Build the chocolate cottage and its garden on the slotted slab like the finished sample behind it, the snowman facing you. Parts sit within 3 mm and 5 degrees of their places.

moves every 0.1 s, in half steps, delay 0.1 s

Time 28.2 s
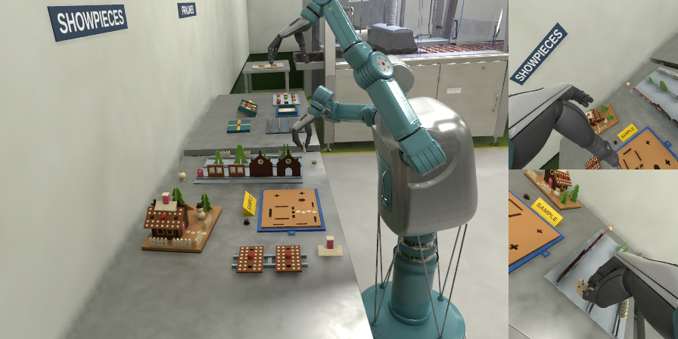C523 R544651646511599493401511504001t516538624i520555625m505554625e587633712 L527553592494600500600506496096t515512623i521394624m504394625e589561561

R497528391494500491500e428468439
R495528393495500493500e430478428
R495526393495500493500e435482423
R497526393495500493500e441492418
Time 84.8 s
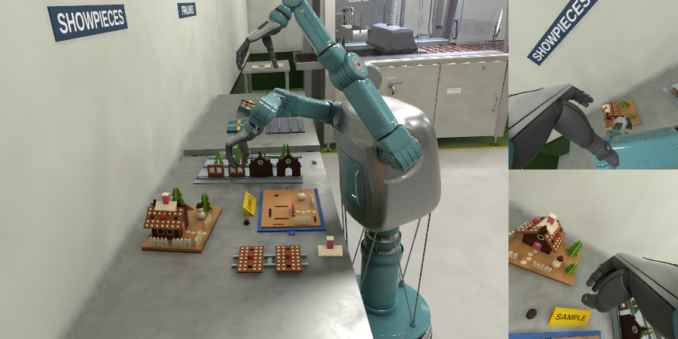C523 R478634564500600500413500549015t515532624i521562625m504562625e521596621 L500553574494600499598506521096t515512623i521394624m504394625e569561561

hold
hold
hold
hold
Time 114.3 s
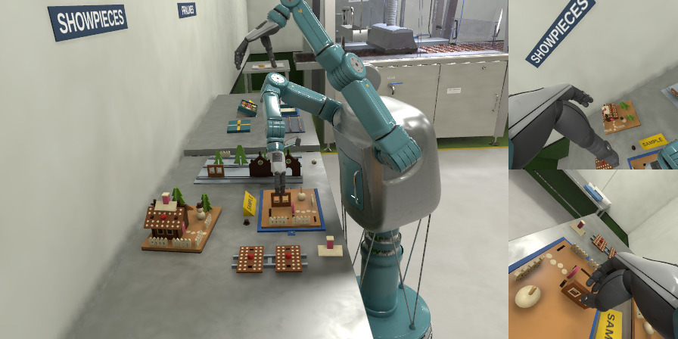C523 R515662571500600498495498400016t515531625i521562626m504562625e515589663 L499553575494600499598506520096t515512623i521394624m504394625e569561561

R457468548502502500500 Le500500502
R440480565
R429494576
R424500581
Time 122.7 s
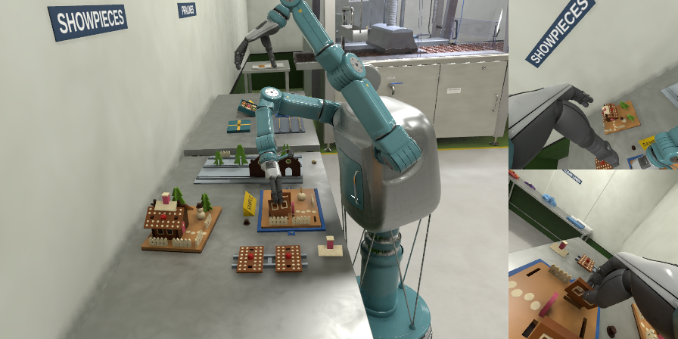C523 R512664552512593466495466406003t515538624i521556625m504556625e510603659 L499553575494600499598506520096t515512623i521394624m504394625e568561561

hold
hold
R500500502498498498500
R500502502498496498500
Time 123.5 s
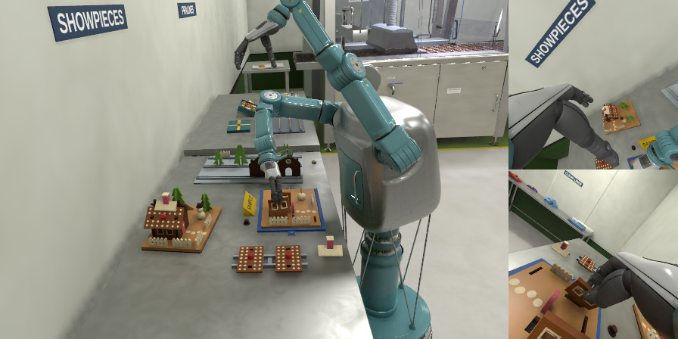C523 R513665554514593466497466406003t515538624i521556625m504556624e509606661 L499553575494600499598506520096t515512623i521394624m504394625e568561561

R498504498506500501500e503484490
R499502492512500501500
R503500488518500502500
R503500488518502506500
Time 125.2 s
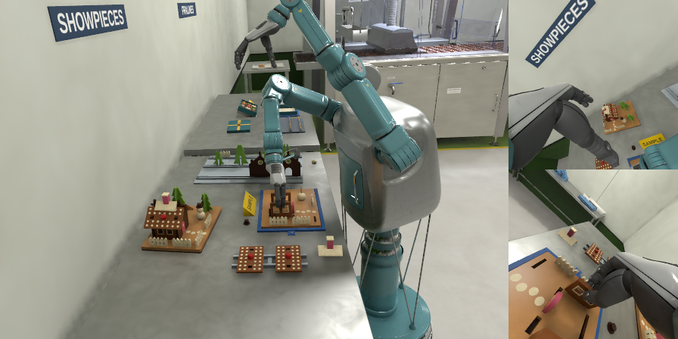C523 R514667550502599488497488401003t515538624i521556625m505557624e517588643 L499553575494600499598506520096t515512623i521394624m504394625e569561561

R501504490514500503500
R501502492512500503500
R500502496t501509497i500494498m500497499
R500502498504500500500t500503499i500498499m500499499
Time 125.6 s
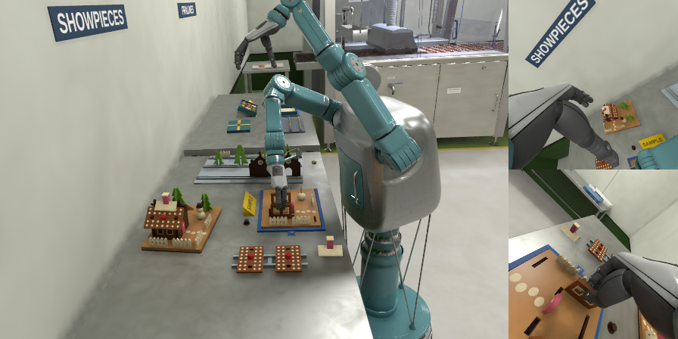C523 R515667548500600498497498400003t515538624i521556625m505557624e519587638 L499553575494600499598506520096t515512623i521394624m504394625e569561561

Rt500499500i500501500m500501500
R500502500500500500500t500499500i500501500
Rt500498500i500502500m500502500
Rt500498500i500503500m500503500
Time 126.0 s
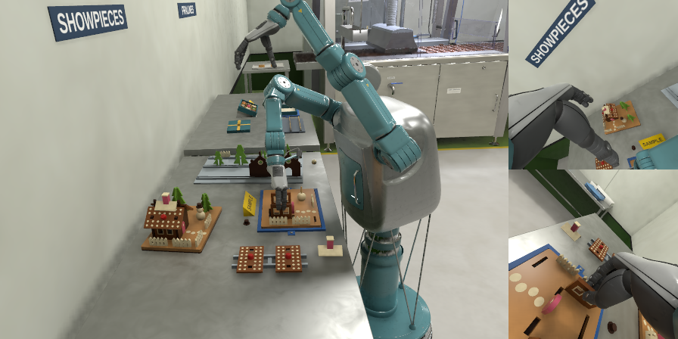C523 R515667548500600499497499400006t515536624i521557626m505558624e519587637 L499553575494600499598506520096t515512623i521394624m504394625e569561561

Rt500496500i500504500m500504500
Ri500504500m500502500
Rm500501501
Rm500501501
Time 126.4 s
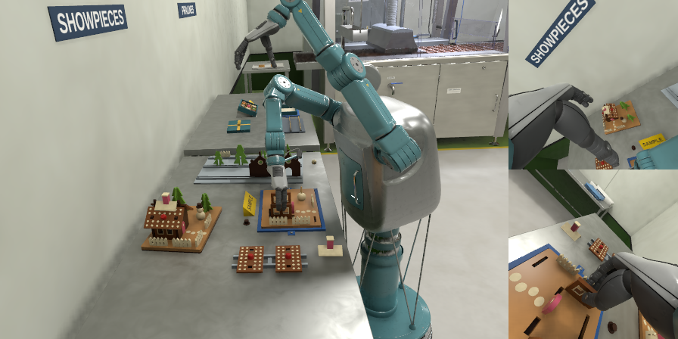C523 R515668548500600499497499400014t515532624i521561625m505561624e519587637 L499553575494600499598506520096t515512623i521394624m504394625e569561561

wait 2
R500498500
R500492500
R500480502e506488505
R499468506
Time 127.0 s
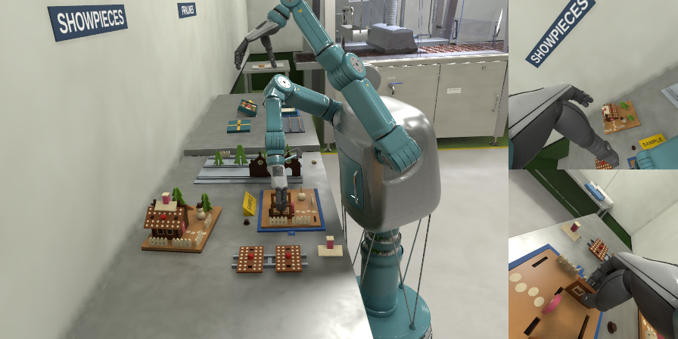C523 R515667548500600499497499400015t515532624i521562625m504562625e519587637 L499553575494600499598506520096t515512623i521394624m504394625e569561561

R497458516
R493452530
R489456555
R485464577500502500500e503478579
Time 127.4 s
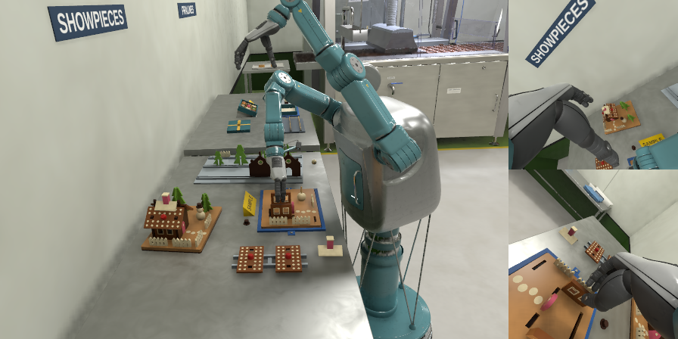C523 R514659552500600499497499400015t515532624i521562625m504562625e520583642 L499553575494600499598506520096t515512623i521394624m504394625e568561561

R481474593e506482591 Le504498504
R481480601502504498500
R480484605
R480484607502502500500
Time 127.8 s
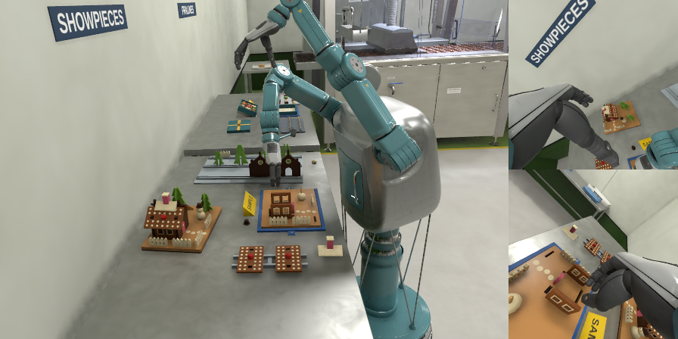C523 R510653570500600499495499400015t515532624i521562625m504562625e520580661 L499553575494600499598506520096t515512623i521394624m504394625e569561561

R478484606502502500500e520512606
R480484607e527516603
R480484607502502498500e531524599
R478484606502504498500e535530596
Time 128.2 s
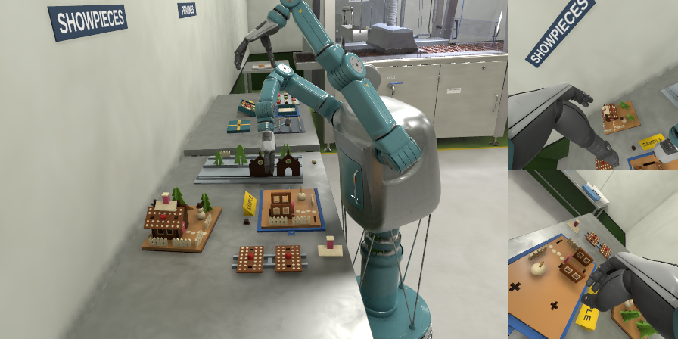C523 R506649595500600499493499400015t515532624i521562625m504562625e526584688 L499553575494600499598506520096t515512623i521394624m504394625e569561561

R478484604e540532590
R480482605500502500500
R480482605502502500500
R478484602502502500500
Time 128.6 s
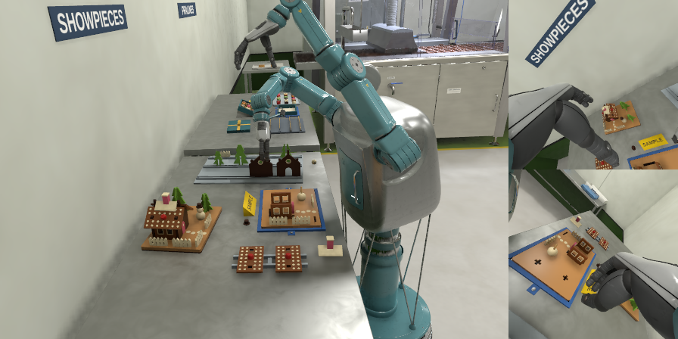C523 R503646614500600499492499400015t515532624i521562625m504562625e533590703 L499553575494600499598506520096t515512623i521394624m504394625e569561561

R479488592502502500500
R483494579
R487498555502502500500
R493504533
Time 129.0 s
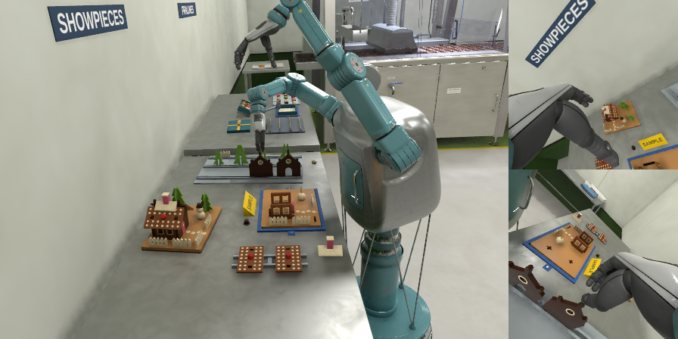C523 R499643633500600499490499400015t515532624i521562625m504562625e541599715 L499553575494600499598506520096t515512623i521394624m504394625e569561561

R497504516
hold
hold
hold
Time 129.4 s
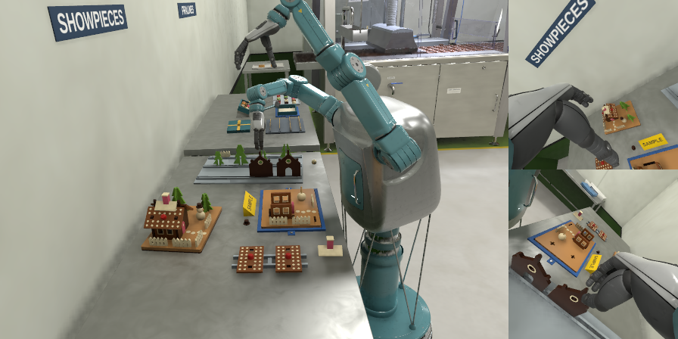C523 R498644638500600500490500401015t515532624i521562625m504562625e543601717 L499553575494600499598506520096t515512623i521394624m504394625e569561561

R498500498
R498502498502500498500
R499502494506500499500
R499504488508500499500
R499510486510500499500
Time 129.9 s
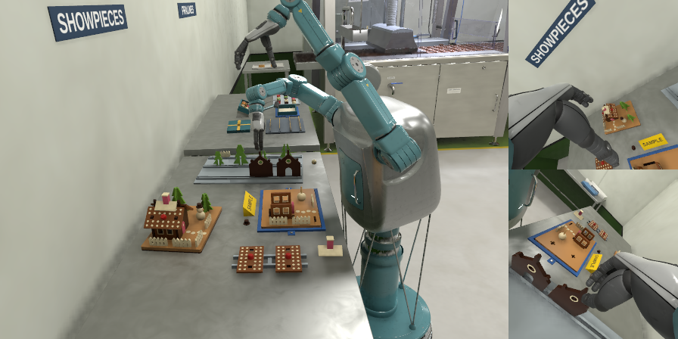C523 R498644638501600502490502401015t515532624i521562625m504562625e542600716 L499553575494600499598506520096t515512623i521394624m504394625e569561561

R499520486510500499500
R501534492508500499500
R500544498
R500546502502500500500
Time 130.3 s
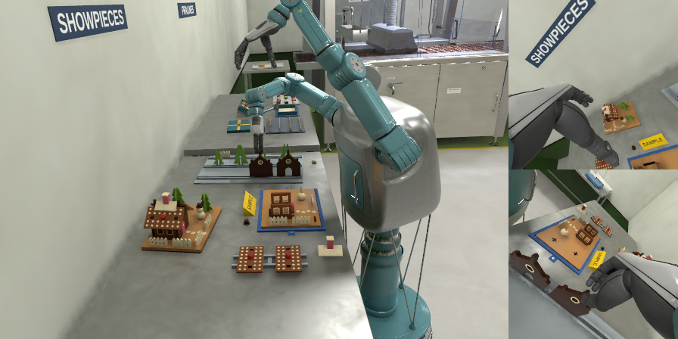C523 R498648635501600509490509401015t515532624i521562625m504562625e539598713 L499553575494600499598506520096t515512623i521394624m504394625e569561561

R500538502
R502522502
R500510500
hold
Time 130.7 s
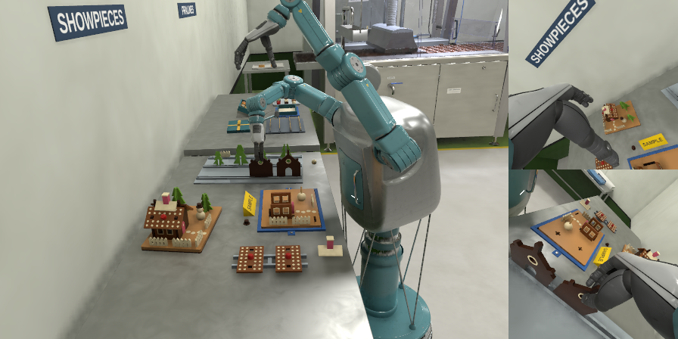C523 R498656636501600510490510401015t515532624i521562625m504562625e538601713 L499553575494600499598506520096t515512623i521394624m504394625e569561561

hold
hold
Rt500505500i500495500m500495500
hold
Rt500505500i500494500m500495500
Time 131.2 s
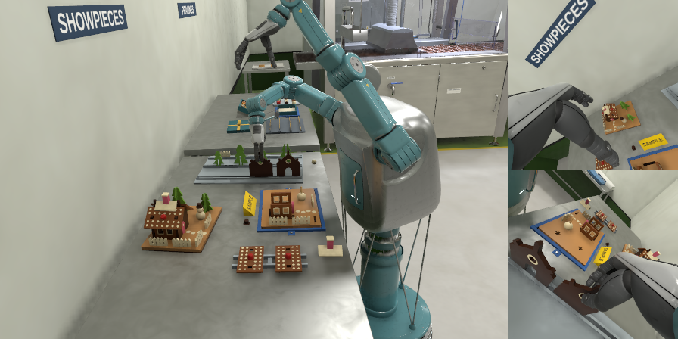C523 R498656635501600510490510401013t515533624i521561626m504561625e538601713 L499553575494600499598506520096t515512623i521394624m504394625e569561561

Rt500505500i500494500m500495500
Rt500499500i500494500m500495500
Rt500504499i500497499m500499499
Rt501511496i499495497m500499498
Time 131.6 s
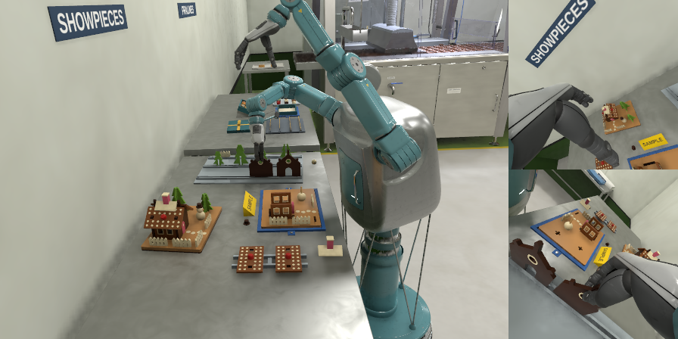C523 R498656635501600510490510401005t515535625i521555626m504556626e538601713 L499553575494600499598506520096t515512623i521394624m504394625e569561561

Rt502518494i499493496m500498498
Rt502517494i499491496m500496498
R500496500i499490496m500495498
R500490500
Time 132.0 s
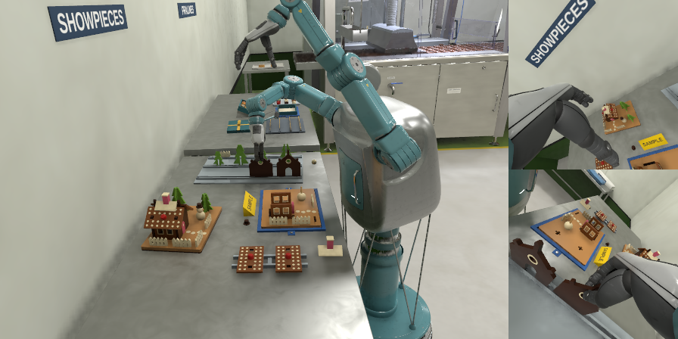C523 R498656636501600510490510401003t515538624i521556625m504556625e538601713 L499553575494600499598506520096t515512623i521394624m504394625e569561561

R500482500
R502478500
R500474500e504486498
R500478500
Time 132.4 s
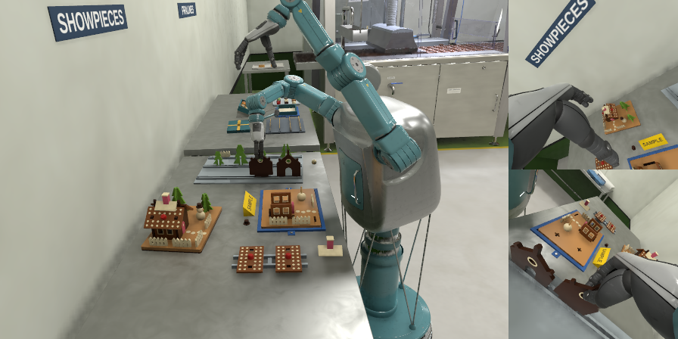C523 R498653636501600510490510401003t515538624i520556625m504556625e538600713 L499553575494600499598506520096t515512623i521394624m504394625e569561561

R500486500
hold
hold
hold
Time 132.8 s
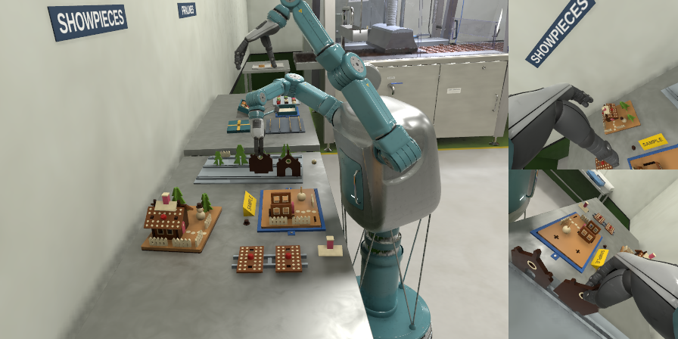C523 R498650636501600510490510401003t515538624i520556625m504556625e539599713 L499553575494600499598506520096t515512623i521394624m504394625e569561562

R500496500
R500494498500502500500
R499488492500504500500
R499482486500510498500
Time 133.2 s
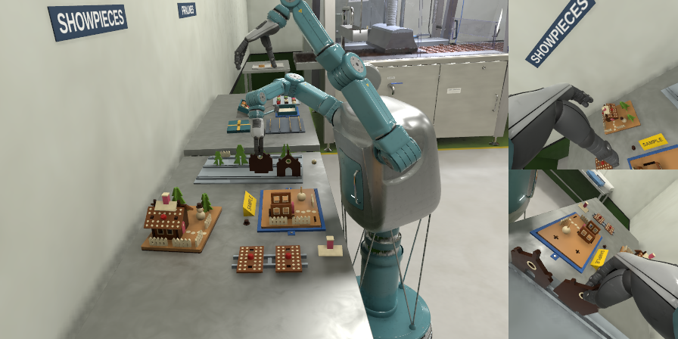C523 R498650636501600510489510401003t515538624i520556625m504556625e539598713 L499553575494600499598506520096t515512623i521394624m504394625e569561562

R497480472500518496500
R496484457500526496500
R495490445500532496500e477476466
R496494439501538494500e476474460
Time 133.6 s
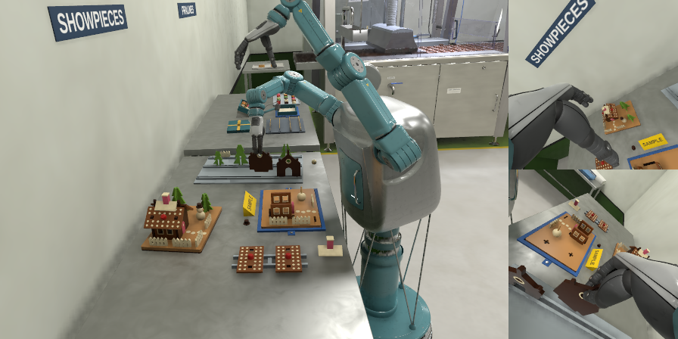C523 R497646630505599510478510403003t515538624i520556625m504556625e537595709 L499553575494600499598506520096t515512623i521394624m504394625e569561562

R496496435501540492500 Le498500498
R496496435501540494500
R496494437501540494500t501515495
R496496437501540494500e479468442
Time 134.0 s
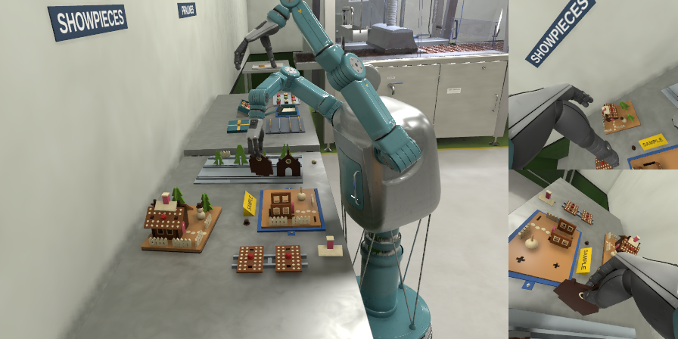C523 R496645615512599508450513415003t515538624i520556625m504556625e531585696 L499553575494600499598506520096t515512623i521394624m504394625e569561561

R494496437501540494500e477476442
R494496435499540494500e482474438
R496496437499540494500
R496496437501540494500
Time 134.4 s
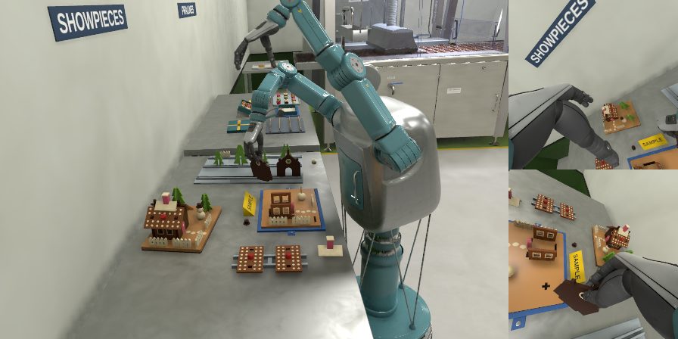C523 R495645604518598505431516430003t515538624i520556625m504556625e527581687 L499553575494600499598506520096t515512623i521394624m504394625e569561561

R496496437501540494500
R496496437501540494500
R496496437501540494500e501474420
R496496437501540494500e506478418 Le500500500
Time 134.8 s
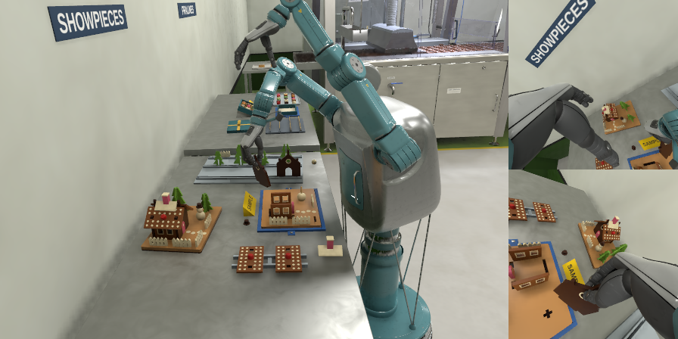C523 R495644590523597499414520452003t515538624i520556625m504556625e525575671 L499553575494600499598506520096t515512623i521394624m504394625e569561561

R496496437501540494500e507484420
R496496437501538494500e499500426 Le498502498
R496498437499538494500e490516433
R499502442499536494500e486526438 Le502500502
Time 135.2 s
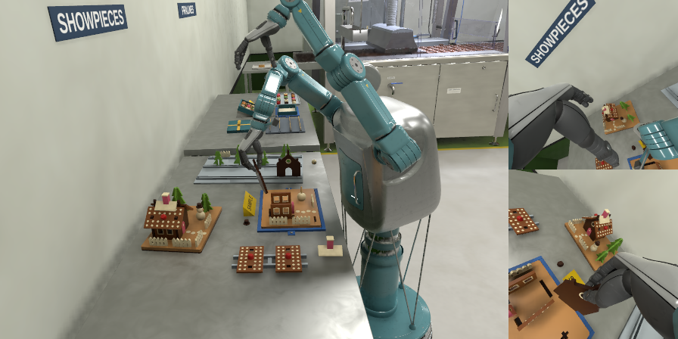C523 R494643577526596493406524478003t515538624i520556625m504556625e526572654 L499553575494600499598506520096t515512623i521394624m504394625e568561561

R503514450500532496500e489524443
R506528456500524496500e497518447 Le502498504
R513540469500516498500
R514544481
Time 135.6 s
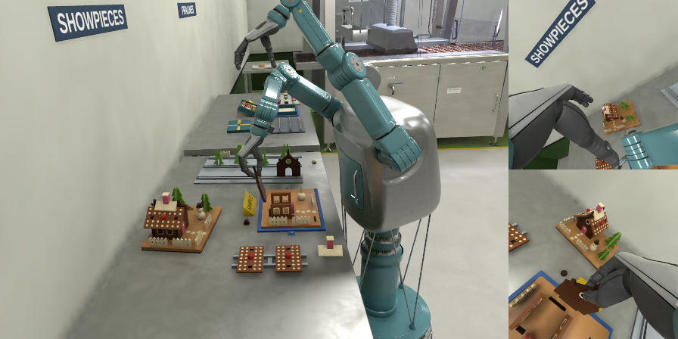C523 R494647565528595486404528501003t515538624i520556625m504556625e524578640 L499553575494600499598506520096t515512623i521394624m504394625e569561561

R511538491500502500500
R508526497e490516497
R504512498e488516503
Re489514505
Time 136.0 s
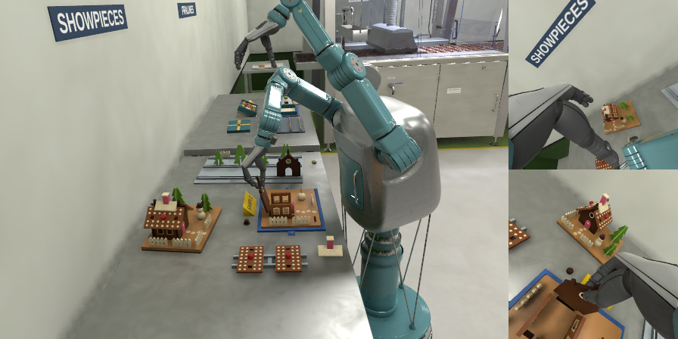C523 R496653563528595486404528503003t515538624i520556625m504556625e523580638 L499553575494600499598506520096t515512623i521394624m504394625e568561561

R500500500
hold
hold
hold
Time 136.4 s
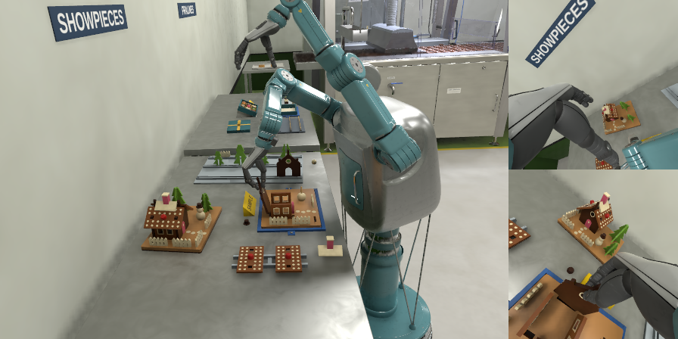C523 R497654563528595486404528503003t515538624i520556625m504556625e521582639 L499553575494600499598506520096t515512623i521394624m504394625e568561561

R500500502498502498500
R500502502496502496500
R498506502498502496500
R498506502
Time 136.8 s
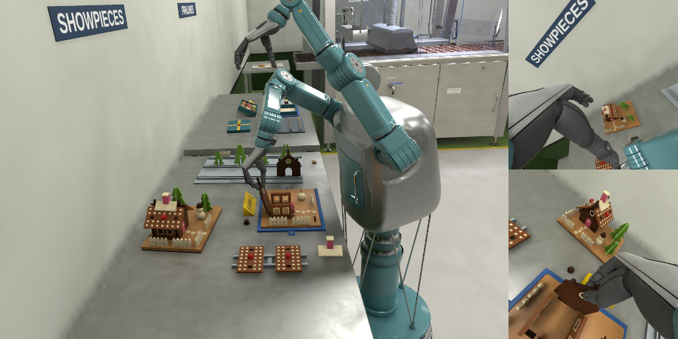C523 R497655563529594484405530504003t515538624i520556625m504556625e521582639 L499553575494600499598506520096t515512623i521394624m504394625e568561561

R498504500500500502500
R500504500500500504500t500515494
R506502501499500508500
R510500501501500510500
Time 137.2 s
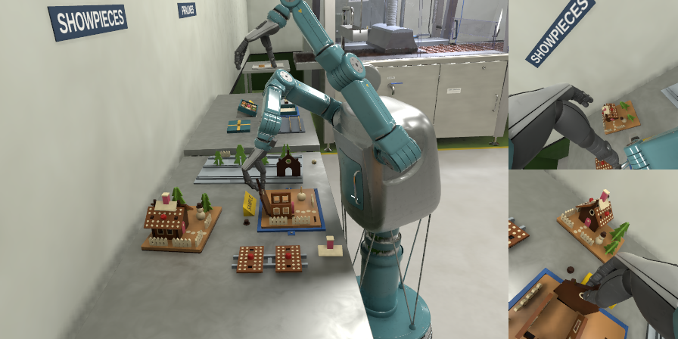C523 R496656563528595484404529504002t514538624i520556625m504556625e521583639 L499553575494600499598506520096t515512623i521394624m504394625e568561561

R512498499503500512500
R512498497503500512500
R513500493507498513500
R513500491509498511500e510498475
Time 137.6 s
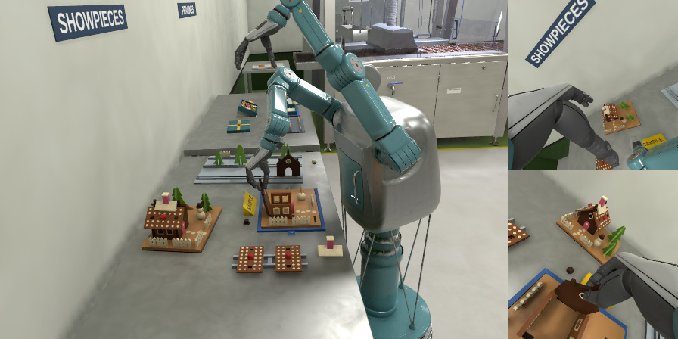C523 R499656563518597487402519504002t514538624i520556625m504556625e524579637 L499553575494600499598506520096t515512623i521394624m504394625e568561561

R513502489511498511500e506504474 Le502498502
R511502489509498509500e504506476
R509500491507498507500e502508480
R507500493505498507500e499510486
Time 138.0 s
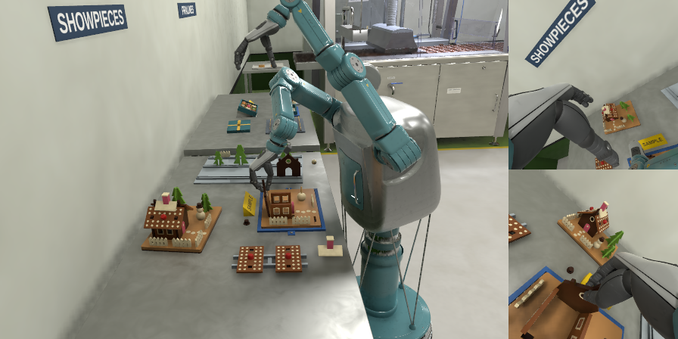C523 R501656561512599493401513504002t514538624i520556625m504556625e525580633 L499553575494600499598506520096t515512623i521394624m504394625e569561561

hold
R502500498502500500500
hold
hold
